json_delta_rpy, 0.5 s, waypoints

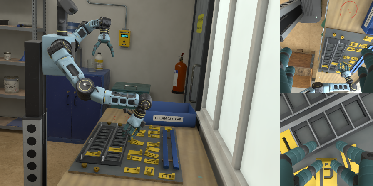R 463 -383 74, -30 22 -93, 59 80 0, 30, tips 19 -24 131, 19 23 131, -19 14 129, -19 -14 129. L 302 140 444, -1 -34 -94, 100 0 -1, 112, tips 19 66 131, 19 -66 131, -19 -66 131, -19 66 131. Base. Camera 330 -1806 652, 12 97 -23, 99 -10 7

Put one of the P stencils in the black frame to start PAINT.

{"right": {"position": {"x": -3.3, "y": 6.4, "z": 8.0}, "rotation": {"roll": 0.2, "pitch": 0.0, "yaw": -58.3}, "thumb": {"thumb_x": 0.0, "thumb_y": 0.5, "thumb_z": -0.3}, "index": {"index_x": 0.0, "index_y": -0.1, "index_z": 0.1}, "middle": {"middle_x": 0.0, "middle_y": -12.2, "middle_z": -4.9}, "ring": {"ring_x": 0.0, "ring_y": 12.5, "ring_z": -5.0}}, "left": {"position": {"x": 0.0, "y": -0.6, "z": 0.1}}, "base": {"forward": 0.1, "left": 0.5, "turn_left": 0.0}}
